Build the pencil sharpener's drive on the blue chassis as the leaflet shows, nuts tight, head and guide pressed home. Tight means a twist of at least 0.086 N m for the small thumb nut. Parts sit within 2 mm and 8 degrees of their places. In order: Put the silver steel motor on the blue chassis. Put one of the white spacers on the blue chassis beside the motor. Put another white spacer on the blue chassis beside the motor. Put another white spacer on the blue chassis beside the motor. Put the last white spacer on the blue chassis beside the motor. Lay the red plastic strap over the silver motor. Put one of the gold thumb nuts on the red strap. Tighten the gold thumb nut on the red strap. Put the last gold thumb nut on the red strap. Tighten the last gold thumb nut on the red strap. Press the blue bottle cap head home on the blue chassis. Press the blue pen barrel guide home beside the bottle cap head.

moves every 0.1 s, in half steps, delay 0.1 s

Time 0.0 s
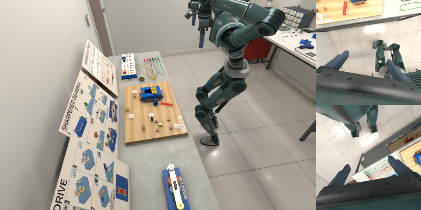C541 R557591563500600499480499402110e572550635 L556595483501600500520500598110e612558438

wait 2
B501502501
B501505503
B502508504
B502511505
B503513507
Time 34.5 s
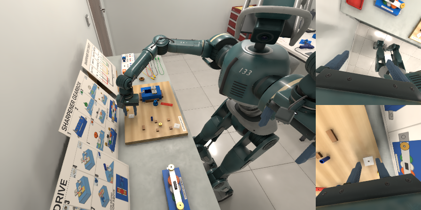C541 R454666420500600500400500498042e499593477 L575595318500600500471500596110e647558306

R499508502
R499518502500502500500
R499520502
R500516500
hold
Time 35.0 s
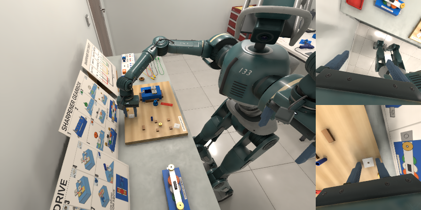C541 R454670420500600500400500499042e498594477 L575595318500600500471500596110e647558306

hold
R500500500500500500481
hold
hold
hold
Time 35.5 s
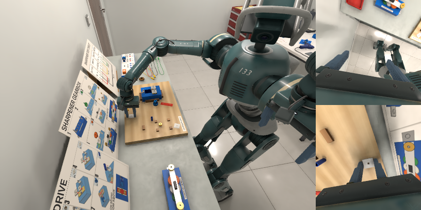C541 R454670420500600500400500499030e498595476 L575595318500600500471500596110e647558306

hold
hold
R502478505
R509458513
R526446533500498500500
R543448552500496500500
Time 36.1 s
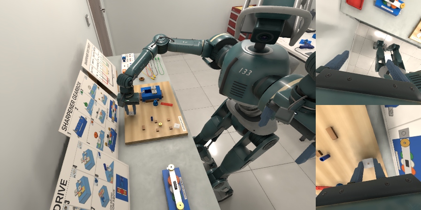C541 R455665422500600500400500499029e499592479 L575596318500600500471500596110e647558306

R555452569501494498500
R560460578499492497500
R563468582499490497500e541478594
R564474583501490498500
R565480581501490498500
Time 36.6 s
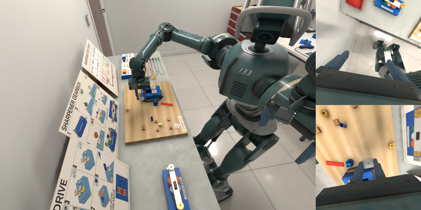C541 R471653441499600499400499492029e507584502 L575596318500600501471500596110e647558306

R562484577501492498500
R554492567501494498500
R543498554501494498500
R530506539
R519510525
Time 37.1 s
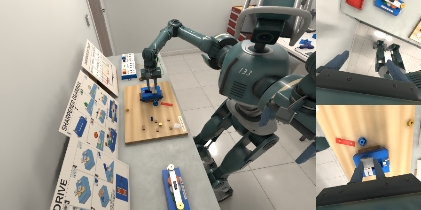C541 R485651458500600499401500486029e521586522 L576595318500600501471500596110e647558306

hold
hold
R500500500
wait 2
R500504500
R500506500502498501500
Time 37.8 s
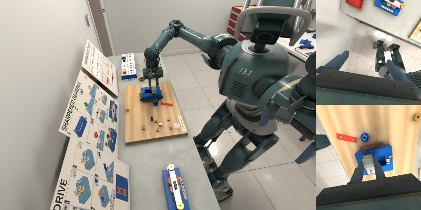C541 R487652460500600499401500485029e523588525 L575595318500600500471500596110e647558306

R500508500
R501510498
R500510500
R500510500
R500512500
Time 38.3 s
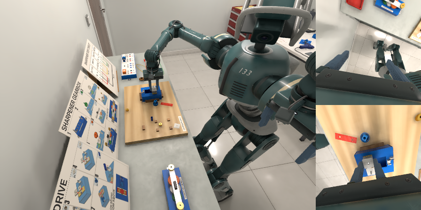C541 R487654460500600500401500484029e523588524 L575595318500600500471500596110e647558306

R500512500
R500510500
R500510500
hold
R500502500500500500510
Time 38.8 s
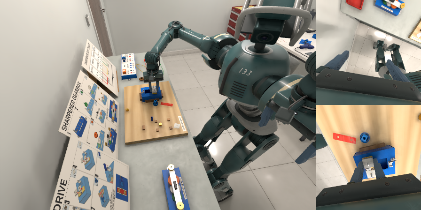C541 R487657460500600500401500485029e522589524 L575595318500600500471500596110e647558306

R500500500500500500509
hold
hold
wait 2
R503478495
R508460484500502500500e498480495
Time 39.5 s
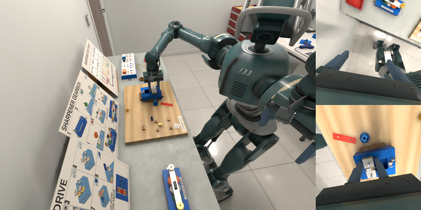C541 R487657460500600500401500485038e522589524 L575595318500600500471500596110e647558306

R523462453499506502500e485472477
R539480425500512500504e466472455
R549498408500518500500e456472436
R550510402500522500500
R553518401498522499500
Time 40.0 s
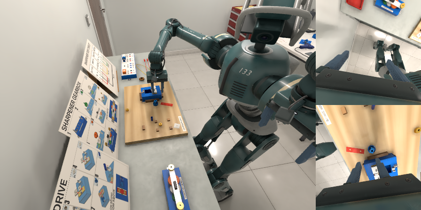C541 R494651446499600500400499493042e516583516 L575595318500600500471500596110e647558306

R553520401498522499500
R552524403498522499500
R549526404498524499500e464494396
R547532407500522500500e470498392
R545534413500522500500e477506396
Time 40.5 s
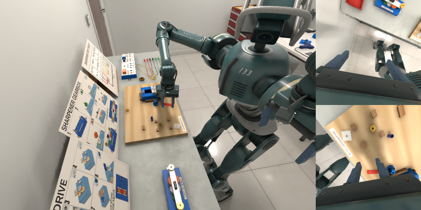C541 R507656420500600500401500514042e504580491 L575595318500600500471500596110e647558306

R539534424498518499500e486512411
R532530438497514501500e492514429
R522526460497508501500
R511522477
R503514490
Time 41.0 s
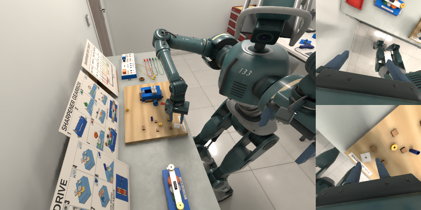C541 R516665401500600500404500528042e500583469 L575596318500600500471500596110e647558306

R501506498500500500500
hold
hold
R498508499
R497516496500502500500
R499518497
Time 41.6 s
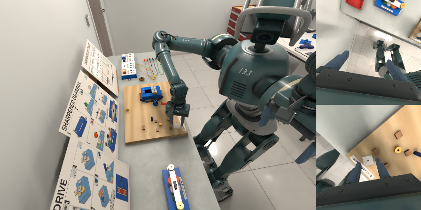C541 R516667400500600500404500528042e500584467 L575595318500600500471500596110e647558306

R501514498
hold
R500502500
hold
R500500500500500500481
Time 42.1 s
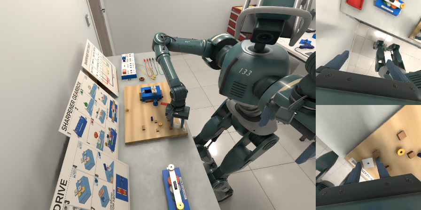C541 R516670399500600500404500529042e499586466 L575595318500600500471500596110e647558306

hold
hold
hold
hold
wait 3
R497478505
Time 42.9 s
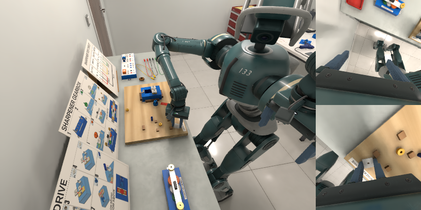C541 R516670399500600500404500529029e499586466 L575595318500600500471500596110e647558306

R492456516
R479448543500496500500
R468450569500492500500
R461456585500486500500
R457464593501482498500e524486605
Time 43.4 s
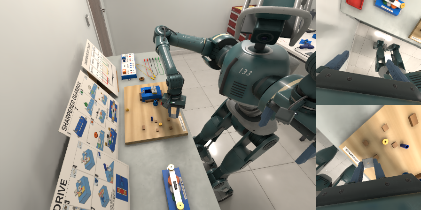C541 R512659410499600499403500525029e501581478 L575596318500600501471500596110e647558306

R455472596503480499500e532492609
R454476598502480501500e539502603
R456480599502480501500e543510599
R454482598500480500500e549512595
R454486600500480500500
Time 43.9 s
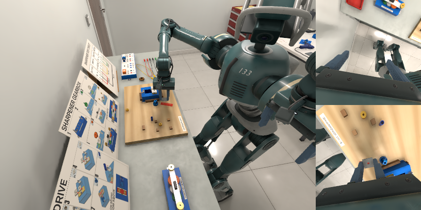C541 R500652436500600499400500507029e510581506 L575595318500600501471500596110e647558306

R454488600502480501500
R455492596502480501500
R457496593503482499500
R461500581503484499500
R468504567500488500500
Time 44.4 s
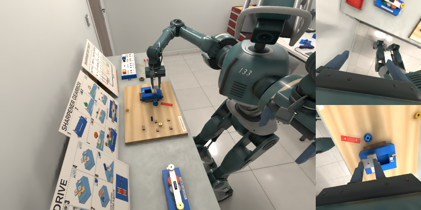C541 R489650462500600499401500489029e524587526 L575595318500600501471500596110e647558306

R478510545
R488514530502498501500
R494510513
R498504504
hold
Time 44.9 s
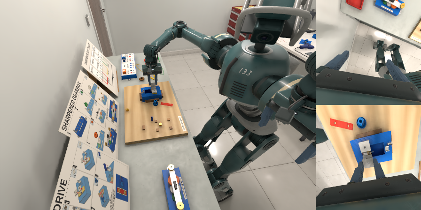C541 R485652471500600500401500485029e530591531 L575595318500600500471500596110e647558306

hold
R500502500
R500504500
R500506500
R500508500
R500510500
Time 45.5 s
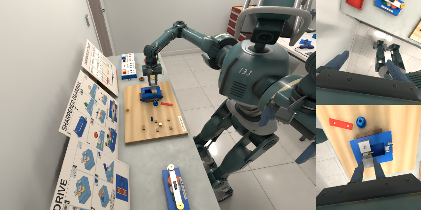C541 R485653471500600500401500485029e529591531 L575595318500600500471500596110e647558306

R500512500
R500512500
R500510500
R500510500
R500510500
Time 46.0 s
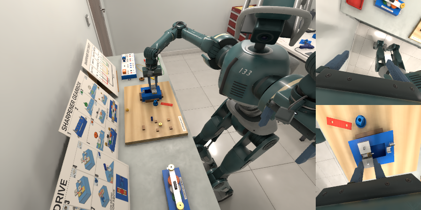C541 R485656471500600500401500485029e529592531 L575595318500600500471500596110e647558306

R500508500
R500504500
R500502500497500501510
hold
R500500500500500500500
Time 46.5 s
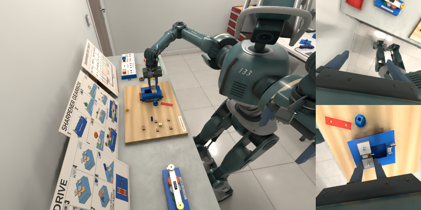C541 R485658471500600499401499485036e529592531 L575595318500600500471500596110e647558306

hold
hold
hold
R501478498e501486498
R506458492500496500500
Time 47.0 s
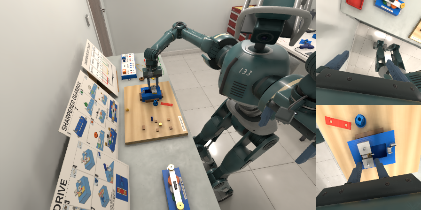C541 R485657471500600499401500485039e529592531 L575595318500600500471500596110e647558306

R522458468500470500500
R541476442501442498493
R551500427501422498500
R556524423500414500500
R554540426500412500500e456492454
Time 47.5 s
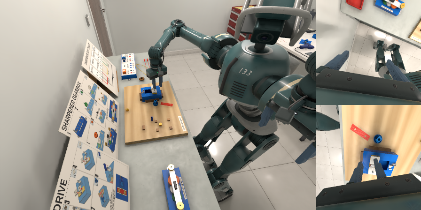C541 R494651458500600500417500444032e525588527 L575595318500600500471500596110e647558306

R550548433500416500500e457490452
R540550446500428500500e461502457
R527548462500444500500e469508463
R518538477498466499500e481508475
R510528489498484499500e490510488
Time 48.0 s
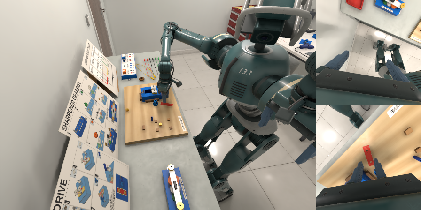C541 R504664444500600500468500405032e515587515 L575596318500600500471500596110e647558306

R504516497
hold
R498500499500500500500
hold
R500500500
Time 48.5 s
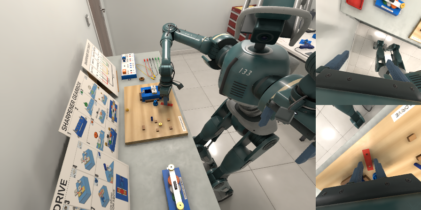C541 R505666443500600500473500404032e513589514 L575595318500600500471500596110e647558306

R502508501
R502518501500502500500
R500518500
R500514500
R500508500
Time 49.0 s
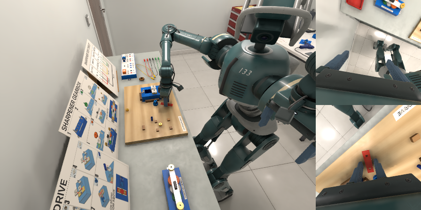C541 R505669443500600500472500404032e513590513 L575595318500600500471500596110e647558306

hold
hold
R500500500500500500481
hold
hold
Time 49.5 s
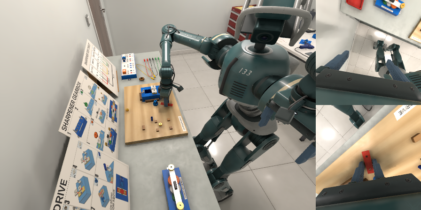C541 R505670443500600500472500404021e512590513 L575595318500600500471500596110e647558306

hold
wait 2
R500478500
R496456503500504500500
R488436512500530500500
R479430525500558500500
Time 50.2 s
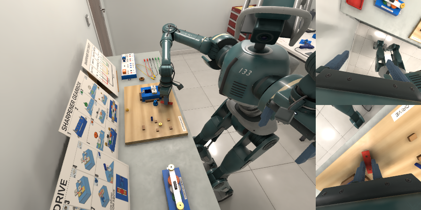C541 R504666443500600500471500404019e513589514 L575595318500600500471500596110e647558306

R464436542500578500500e535482537
R453448555500586500500
R446464560500586500500
R446480560500582500500
R453494555500570500500
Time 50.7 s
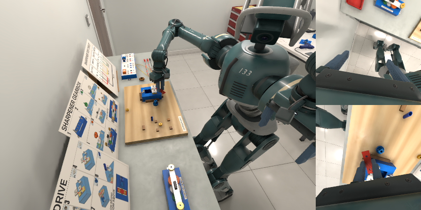C541 R495651455500600499417500444019e523586524 L576595318500600500471500596110e647559306

R463502544502556501500
R474510530502536501500
R482514518502516501500
R491512509
hold
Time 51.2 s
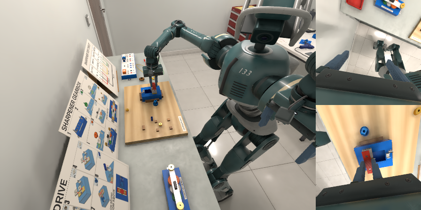C541 R486651465500600500401500485019e526589528 L575595318500600500471500596110e647558306

hold
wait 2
R500502500
R500506500497500501500
R500510500
R500510500e502492501
